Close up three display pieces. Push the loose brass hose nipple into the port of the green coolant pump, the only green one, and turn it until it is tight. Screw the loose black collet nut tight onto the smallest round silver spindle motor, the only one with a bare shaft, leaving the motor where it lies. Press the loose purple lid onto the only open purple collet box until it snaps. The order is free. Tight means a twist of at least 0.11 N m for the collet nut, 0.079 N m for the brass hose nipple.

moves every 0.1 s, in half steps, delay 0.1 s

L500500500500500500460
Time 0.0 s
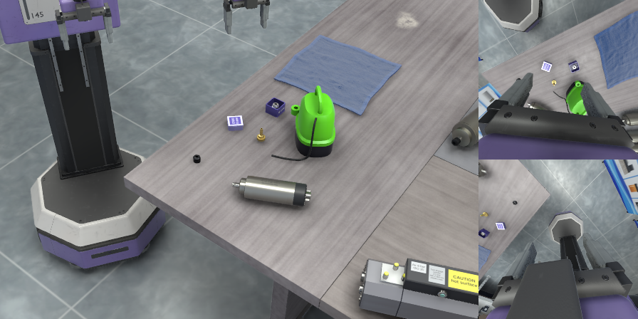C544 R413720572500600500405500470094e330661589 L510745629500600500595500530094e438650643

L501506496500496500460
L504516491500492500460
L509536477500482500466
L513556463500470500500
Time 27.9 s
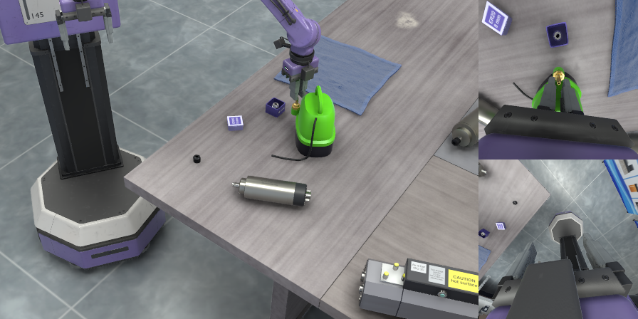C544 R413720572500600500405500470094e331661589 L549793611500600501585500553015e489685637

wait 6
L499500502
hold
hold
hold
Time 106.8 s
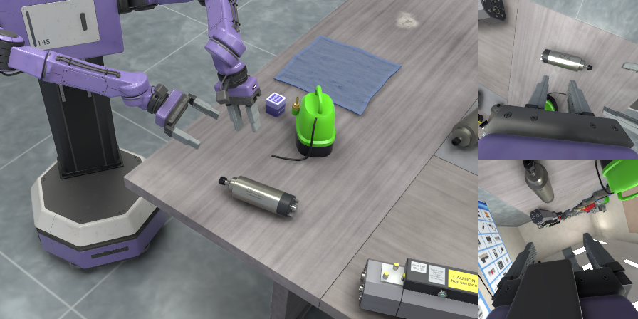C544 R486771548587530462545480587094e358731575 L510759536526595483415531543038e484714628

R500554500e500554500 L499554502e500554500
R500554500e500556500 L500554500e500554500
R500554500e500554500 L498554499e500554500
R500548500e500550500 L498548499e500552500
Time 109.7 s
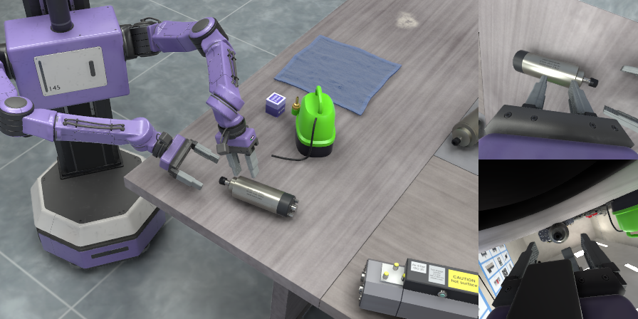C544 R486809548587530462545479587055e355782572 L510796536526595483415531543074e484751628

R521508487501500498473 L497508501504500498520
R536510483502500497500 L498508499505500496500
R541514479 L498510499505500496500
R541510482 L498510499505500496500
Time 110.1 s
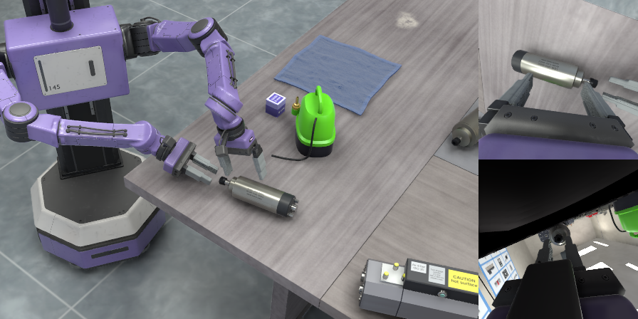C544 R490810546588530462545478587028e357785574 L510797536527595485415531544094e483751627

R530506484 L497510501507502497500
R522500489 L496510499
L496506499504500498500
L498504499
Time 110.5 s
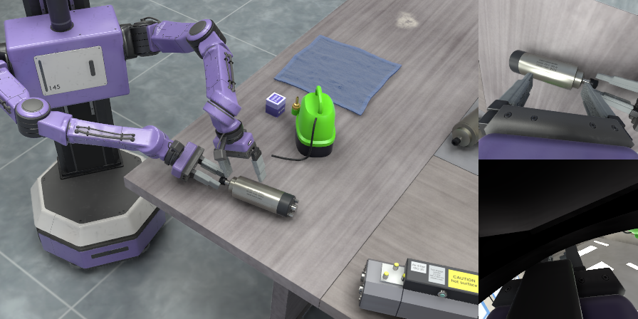C544 R495811544588530462545477587028e364786579 L510799535528595488416531545094e482752625

R501500498 L500502500501500498500
L500500500
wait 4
L500498500
hold
hold
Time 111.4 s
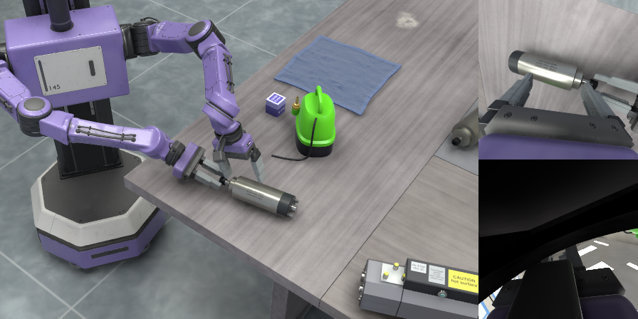C544 R495811543588530462545477587028e365786580 L510799535529595488416531545094e482752625

hold
R500500500502500501472
hold
R501500498
hold
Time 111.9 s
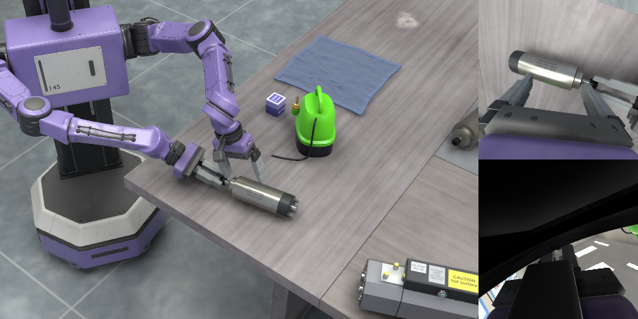C544 R495811543588530462545477586018e365786580 L510799535529595488416531545094e482752625

hold
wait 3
L499500502500498500500
R502500501500496500500 L501500503500496500500
R502500501500492500500 L501500506500492500500
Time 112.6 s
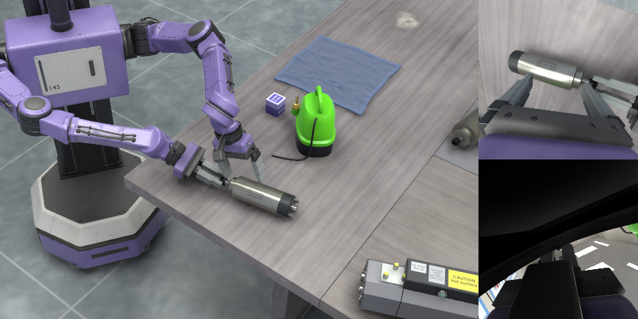C544 R495811543588530463544477587018e365786580 L509799535529595488416531545094e482752625

R502500501500486500500 L504500508500486500500
R501502503500480500500 L505500511500480500500
R501502503500476500500e497480498 L507500512500478500500
R499502502500478500500 L504500512500478500500
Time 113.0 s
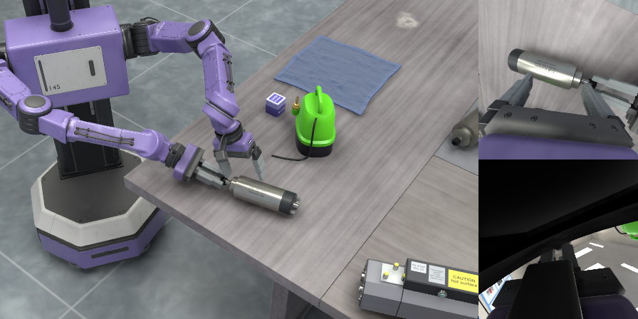C544 R496811544591530471536477590018e365783580 L510799537530595491412531537094e481751625

R500500500500482500500 L505500511500480500500
R501500498498486499500 L504500508500484500500
R499500497498488499500 L503500507500488500500
hold
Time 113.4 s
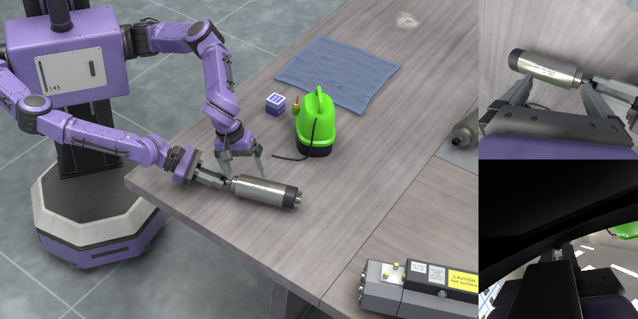C544 R496811543593530479528477593018e365785580 L511799538531595494409531528094e481751625

hold
hold
R500500500
hold
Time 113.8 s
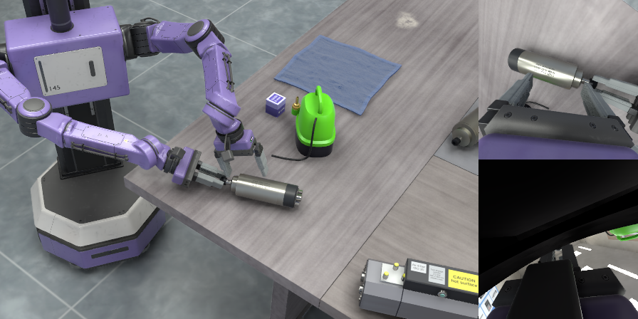C544 R496811543593530481527477594018e365786580 L511799539531595494409531527094e481751625

hold
L498504492506500499500
L497508486512502496500
L495516479518502495500
L493520478518502495500
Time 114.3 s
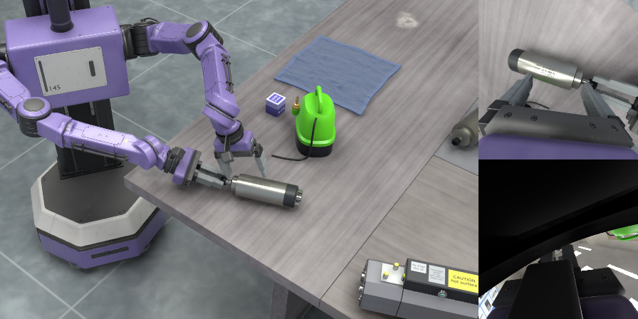C544 R496811543593530481527477594018e365786580 L511800538532595498409531528094e477753620

L496524485512502496500
L497524493
L500524500
L502520501499500497500
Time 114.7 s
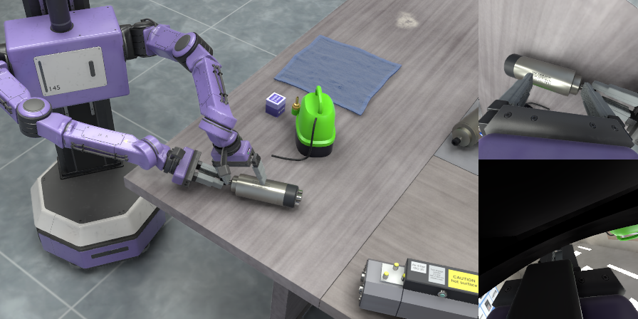C544 R496811543593530481526477594018e365786580 L510803535533594504410530531094e473756615

L502516501
L503512502498500496500
hold
hold
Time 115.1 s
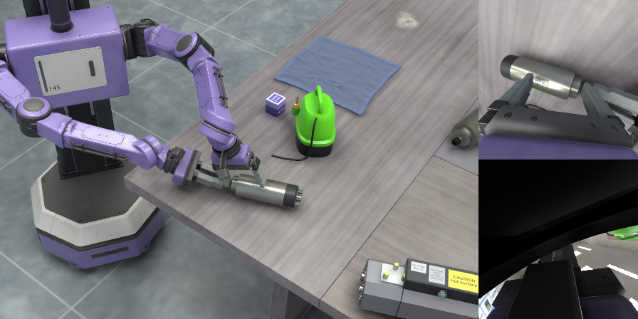C544 R496811543593530481526478594018e365787580 L510805536534594503410532531094e475756616

L503508499
hold
hold
L504512501502500501500
L508516503499500504500
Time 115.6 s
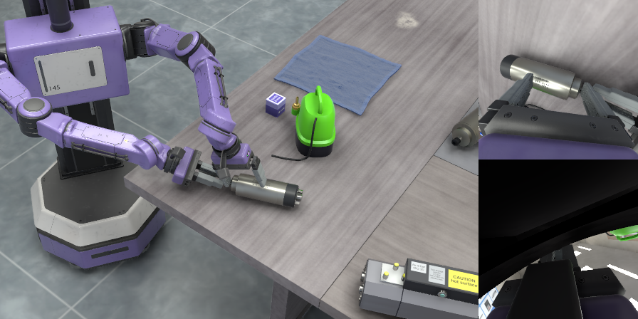C544 R496811544593530481526477594018e365787580 L510805536534594503410532531093e475756616

L509514508488500507500
L511512512475500507500
L511512515464502510500
L511512515460502509500
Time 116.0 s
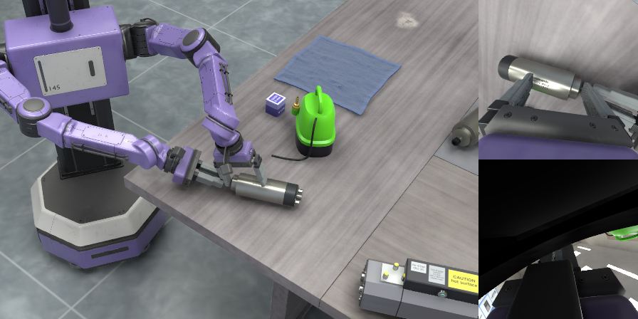C544 R496811544594530481526477594018e365787580 L511806537530595496409529528094e478755620

L510514514459502511500
L508514513457502509500
L508516513457502509500
L508518513457502509500
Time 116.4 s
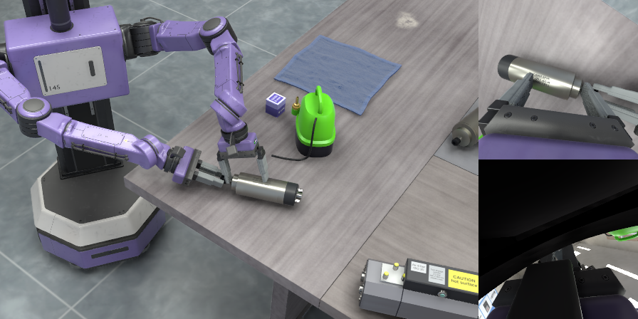C544 R496811544594530482525477594018e365787580 L511805539523594474407529521093e491755635

L508522513460500509500
L508524513460500509500
L509526511461502507500
L508528510461502507500
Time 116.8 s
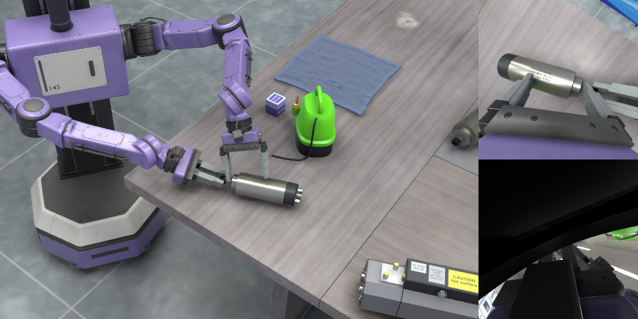C544 R496811544594530482525477594018e365787580 L512806541516586452404526514093e499761649

L508530510461502507500
L507530507463500508500
L507526505473500504500
hold
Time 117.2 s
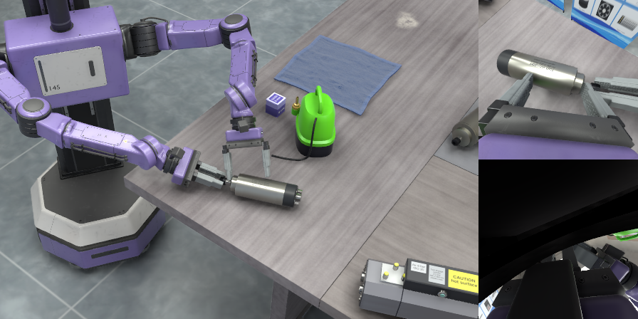C544 R495811543594530481526478594018e365787580 L512808543510572432403521509093e504770664

hold
hold
hold
hold
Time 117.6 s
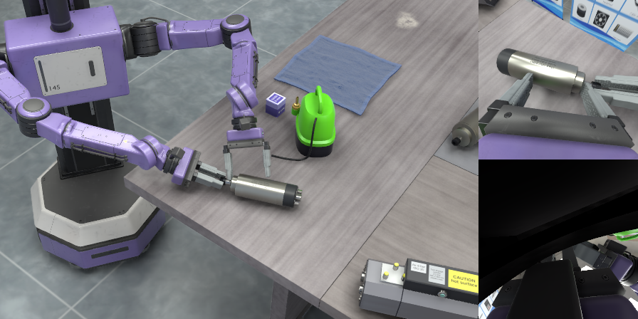C544 R495811543593530481526478594018e365787580 L512808543509571430403521509093e505771665

L502506501499500497500
L499496504501500498500
L499490504511500495500
L498486499526500491500
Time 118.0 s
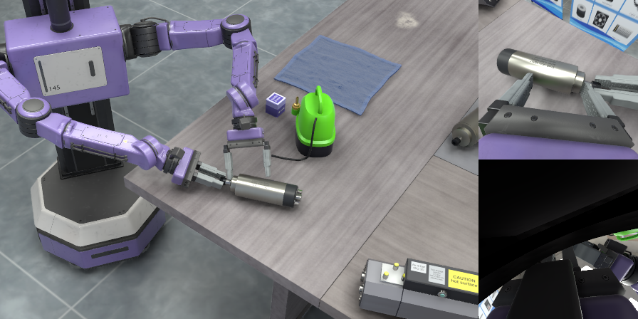C544 R495811543594530481526478594018e364787579 L512808543509571430403521509094e505771665

L497484493536500486500
L495486489543500486500
L495488487543498486500
L496490485543498486500
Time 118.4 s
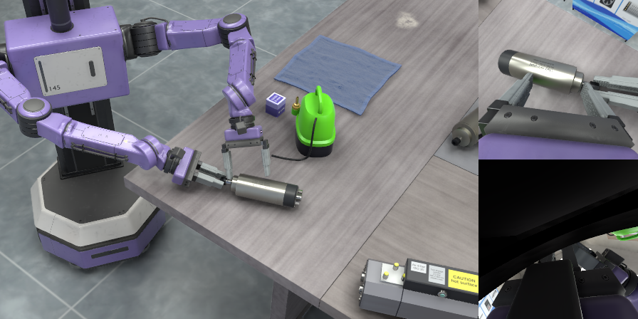C544 R496811543594530481526478594018e365787580 L512806542514582444404525513094e503766658

L496492485543500486500
L494492484543500486500
L494494484543500486500
L494496484543500486500
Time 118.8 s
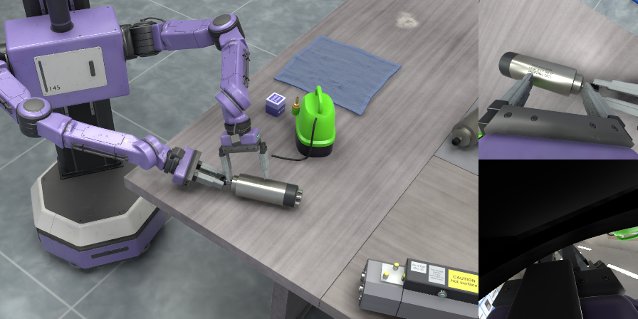C544 R496811543594530481526477594018e365787580 L512805540520592465406528520094e497758644

L494498484543500486500
L494500484543500486500
L494504484543500486500
L494506484541500487500
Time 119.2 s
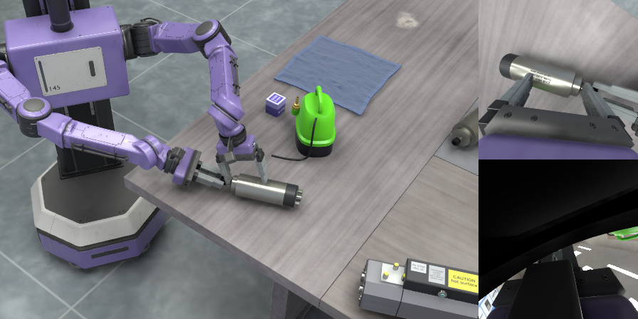C544 R496811543594530481526477594018e365786580 L511805537528596491408529528094e482754624

L495510489530500489500
L499512494
L502514501
L505516503498500499500
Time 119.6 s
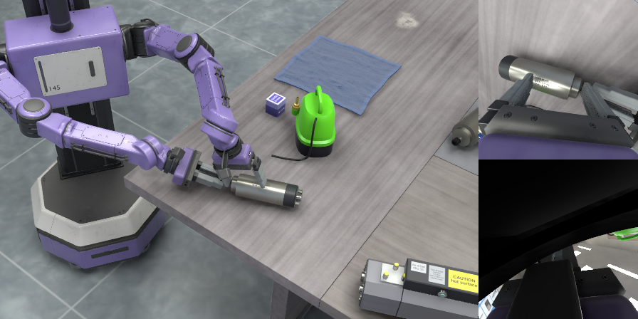C544 R496811543594530481526478594018e365787580 L510806536532595504410529532093e474757615

L507514507487500501500
L509512511474500506500
L510512514463500508500
L510512517459500511500
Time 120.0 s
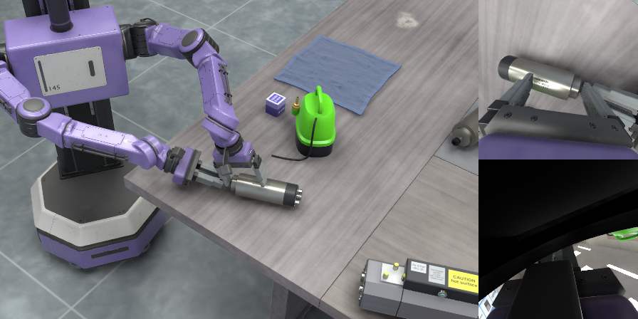C544 R496811544594530481526477594018e365787580 L510806537529596494409529528094e481755623

L510514514457500509500
L510514514457500509500
L508518513457502509500
L508520513457502509500
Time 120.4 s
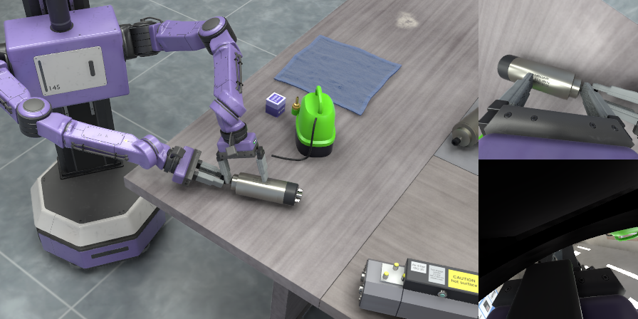C544 R496811544594530482526477594018e365787580 L511805539523594475407529522093e490755634

L508522513457502509500
L508522510456500508500
L508522510457500509500
L508524510457500509500
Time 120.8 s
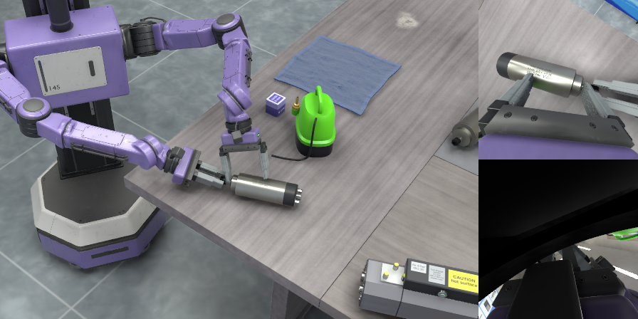C544 R496811544594530481526478594018e365787580 L512806541515585450404526514093e501762652

L506528509457500509500
L506530509461500507500
L505528506473500504500
hold
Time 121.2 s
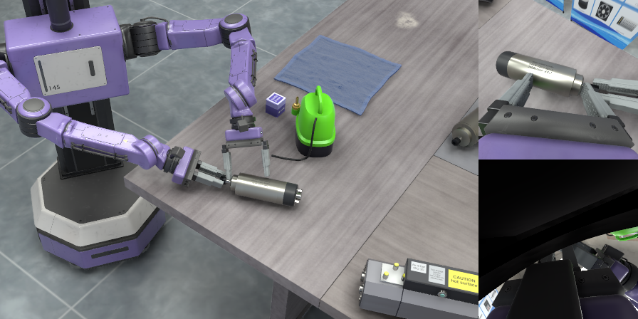C544 R496811544594530481526478594018e365787580 L512807542510573433403521509093e504768662

hold
hold
hold
hold
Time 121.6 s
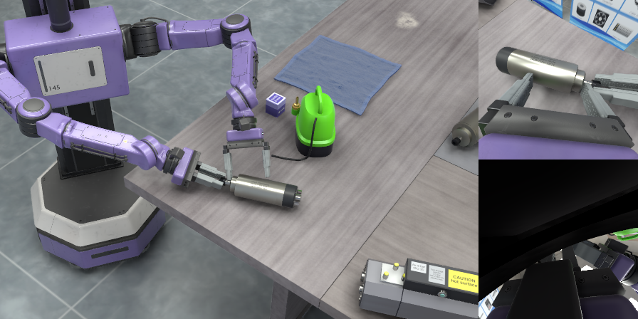C544 R495811543593530480527478594018e365787580 L512809543509571430403521509093e505771665

L502512497501498496500
hold
hold
L502502501
L501494506501498498500
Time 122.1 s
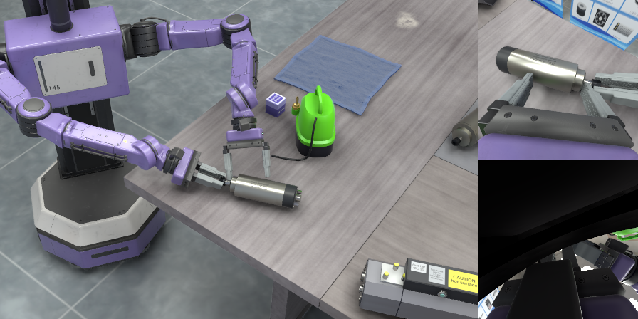C544 R495811543593530480527478594018e365787580 L512809543509571430403521509093e505771665

L499488504513500495500
L498484499526500491500
L496482492535500488500
L496482488541498487500
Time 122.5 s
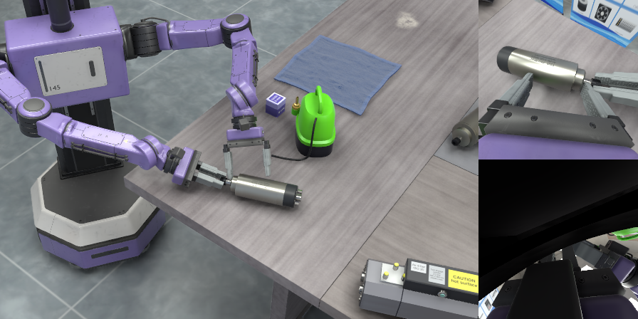C544 R496811543594530481526478594018e365787580 L512808544511576436403523511094e504767661

L495484487542498488500
L495488487543500486500
L494490484543500486500
L494492484543500486500
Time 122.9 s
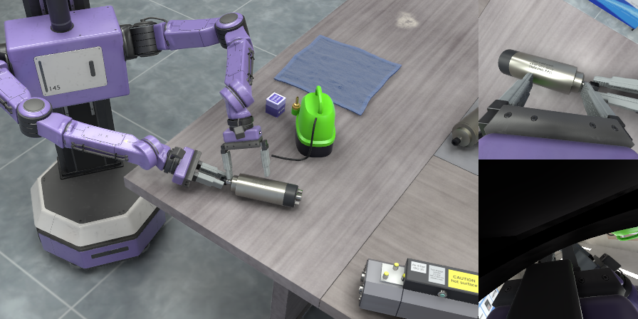C544 R496811543594530481526477594018e365787580 L512805542516587453405526516094e500761651

L492494483542500488500
L492496483542500488500
L494498481542500485500
L495500482542500485500
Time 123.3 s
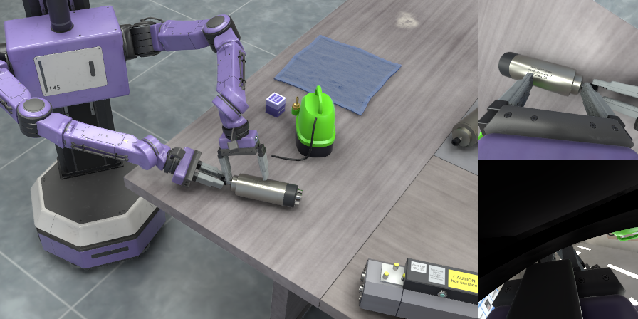C544 R496811543594530481526478594018e365787580 L511805539523595478407528523094e489754632

L495502482542500485500
L494506484541500487500
L493512488528500490500
L496516495515500493500
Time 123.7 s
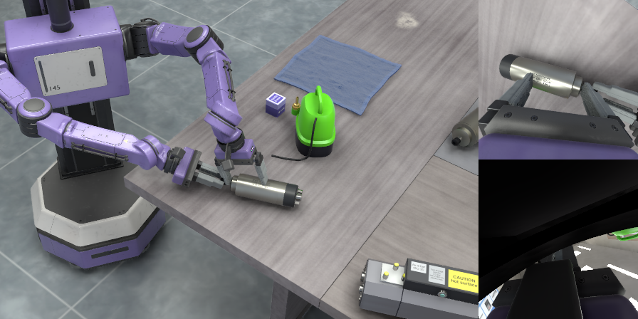C544 R496811543594530481526477594018e365787580 L511805536530595500409529530094e475756617

L502518501503500495500
L507520505498500496500
L510520510487500501500
L511518512475500505500
